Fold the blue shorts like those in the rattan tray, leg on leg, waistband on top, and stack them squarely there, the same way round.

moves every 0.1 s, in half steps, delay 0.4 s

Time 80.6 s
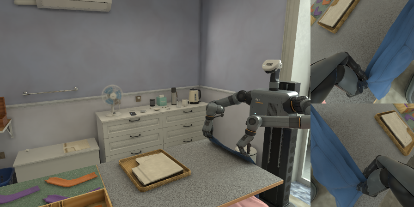C513 R605658635525593526435536432000t516537624i524550625m506549625r487547621e636619725 L644658560535593505593464513000t516466622i524453624m506454624r487452621e728592516

R462508481494504507500 L462510481499496509500e483502505
R460506482494504507500 L461508479497496510500e483502505
R459506480494504507500 L461506479497496508500
R459506480494504507500 L461506479499496507500
R459504480494504507500 L459504478499496509500
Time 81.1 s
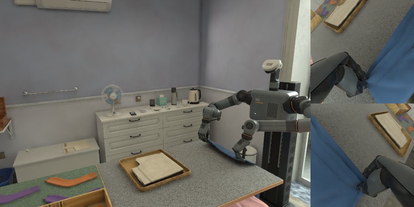C513 R595663630521596520431529434000t516537624i524550625m506549625r487547621e634622721 L634663555529595506594470518000t516466622i524453624m506454624r487452621e724596517

R459504480494504507500 L459504478497496510500
R459504478494504507500 L459504478497496508500
R459504478494504507500 L459504478499496507500
R457502479494504507500 L459502478499496509500
R459502480494504507500 L461502477497496510500
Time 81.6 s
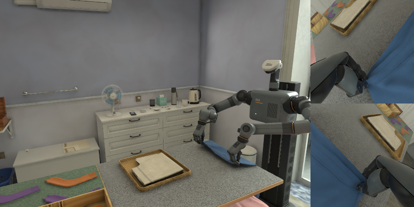C513 R584664625516598515427522435000t516537624i524550625m506549625r487547621e632624715 L623665550522597506595477522000t516466622i524453624m506454624r487452621e720597519

R459500480494504507500 L461502477497498510500
R459500480494502507500 L461502477497498508500
R459500480495502509500 L459502480497498508500
R459502480495502509500 L459502478497498510500e479500511
R461500479492502507500 L459500480497498510500
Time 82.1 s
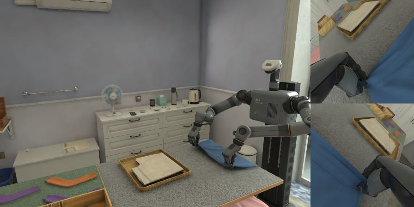C513 R573665619511599510424515437000t516537624i524550625m506549625r487547621e629626709 L612666544515599505595484526000t516466622i524453624m506454624r487452621e715600521

R459500480492502507500 L461500479496498510500
R459500480495502509500 L461502479496498510500
R459500480495502509500 L461502477497498510500
R459500480493502509500 L461500477497498510500
R459502480493502509500 L459500480497498510500
